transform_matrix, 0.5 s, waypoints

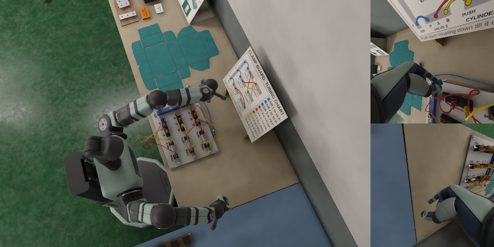R 496 -344 940, 64 -38 -67, -18 78 -60, 13, tips 13 22 105, 13 58 106, 5 36 62, -8 34 56. L 608 226 959, -33 -27 -91, -52 -75 41, 2, tips 13 -29 105, 13 -50 106, 6 -37 53, -8 -36 47. Base. Camera 316 -376 2408, 8 33 -94, 94 -33 -4
right matrix: -0.751 -0.179 0.635 0.496 -0.504 0.777 -0.377 -0.344 -0.426 -0.603 -0.674 0.940; gripper: 0.013; thumb: 0.013 0.022 0.105; index: 0.013 0.058 0.106; middle: 0.005 0.036 0.062; ring: -0.008 0.034 0.056
left matrix: 0.789 -0.520 -0.327 0.608 -0.605 -0.749 -0.270 0.226 -0.105 0.411 -0.906 0.959; gripper: 0.002; thumb: 0.013 -0.029 0.105; index: 0.013 -0.050 0.106; middle: 0.006 -0.037 0.053; ring: -0.008 -0.036 0.047
base: 0.000 0.000 0.000

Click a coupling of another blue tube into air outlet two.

right matrix: -0.751 -0.179 0.636 0.496 -0.504 0.777 -0.377 -0.344 -0.427 -0.603 -0.674 0.940; thumb: 0.013 0.022 0.104; index: 0.012 0.058 0.106
left matrix: 0.807 -0.029 -0.590 0.534 -0.169 -0.968 -0.183 0.309 -0.566 0.248 -0.786 0.959; gripper: 0.000; thumb: 0.015 -0.043 0.100; index: 0.015 -0.036 0.101; ring: -0.008 -0.036 0.048
